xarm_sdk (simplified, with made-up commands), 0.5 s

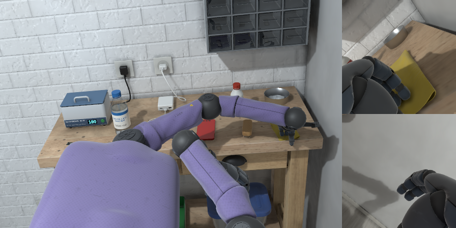R 410 57 128, 0 0 -100, 100 0 0, 83, tips 17 -11 104, 26 92 107, 7 92 107. L 664 478 15, -1 21 -98, 11 -97 -21, 35, tips 27 2 106, 26 -49 107, 7 -49 107. Camera 356 -773 864, -8 86 -50, 99 3 -11
right.set_servo_cartesian([409.5, 57.3, 128.1, -179.8, 0.2, 90.0])
right.set_gripper_position(850)
right.move_thumb(16.7, -10.8, 104.2)
right.move_index(26.3, 91.8, 106.6)
right.move_middle(7.2, 91.8, 106.6)
left.set_servo_cartesian([664.3, 477.7, 14.6, -167.9, -0.6, 6.1])
left.set_gripper_position(356)
left.move_thumb(26.8, 1.5, 105.7)
left.move_index(26.3, -48.6, 106.6)
left.move_middle(7.2, -48.6, 106.6)

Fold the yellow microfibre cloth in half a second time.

right.set_servo_cartesian([409.8, 57.6, 127.9, -179.8, 0.2, 90.0])
left.set_servo_cartesian([663.8, 458.4, 7.0, -147.8, -0.2, 2.1])
left.set_gripper_position(349)
left.move_thumb(26.7, 1.8, 105.9)
left.move_index(26.3, -48.2, 106.7)
left.move_middle(7.2, -48.2, 106.7)
